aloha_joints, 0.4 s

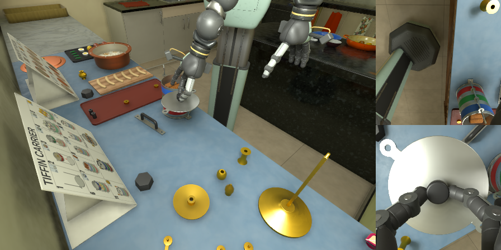R joints 111 -3 -123 80 -76 13 -42, 596 -56 1091, 18 -30 -94, -86 -50 -1, 21, tips 0 -21 144, 23 78 145, 0 18 146, -23 78 145. L joints 135 45 -127 123 -71 24 -52, 448 245 1181, -1 0 -100, 83 -56 0, 126, tips 0 85 139, 23 -84 140, 0 -84 140, -23 -84 140. Torso joints 867. Base. Camera 1121 165 1456, -70 -26 -67, -36 93 2
[2.364, 0.790, -2.218, 2.146, -1.248, 0.426, -0.914, 1.00, 0.000, 0.085, 0.139, 0.023, -0.084, 0.140, 0.000, -0.084, 0.140, -0.023, -0.084, 0.140, 1.936, -0.046, -2.141, 1.388, -1.332, 0.220, -0.739, 0.17, 0.000, -0.021, 0.144, 0.023, 0.078, 0.145, 0.000, 0.018, 0.146, -0.023, 0.078, 0.145, 0.867, 0.000, 0.000, 0.000]

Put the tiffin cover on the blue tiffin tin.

[2.367, 0.789, -2.216, 2.145, -1.249, 0.429, -0.915, 1.00, 0.000, 0.086, 0.138, 0.023, -0.085, 0.140, 0.000, -0.084, 0.140, -0.023, -0.084, 0.140, 2.059, -0.074, -2.223, 1.464, -1.303, 0.430, -0.419, 0.05, 0.000, -0.009, 0.140, 0.023, 0.078, 0.145, 0.000, 0.002, 0.139, -0.023, 0.079, 0.145, 0.866, 0.000, 0.000, 0.000]
